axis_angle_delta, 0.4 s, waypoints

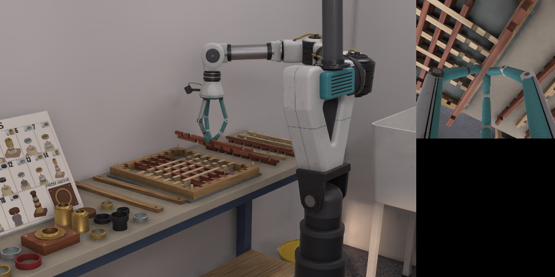R 564 -181 94, -3 6 -100, 3 -100 -6, 7, tips 0 -15 199, 4 5 198, -5 5 198. Base. Camera -865 1458 689, 64 -73 -26, -75 -66 0

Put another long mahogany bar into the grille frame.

position: -0.1 6.2 -2.7; rotation: 0.83 0.39 0.39 0.7; gripper: 0.0; thumb: 0.0 1.3 -0.4; index: -0.8 -1.0 -0.5; middle: 0.7 -0.7 -0.4
base: 0.0 0.0 0.0
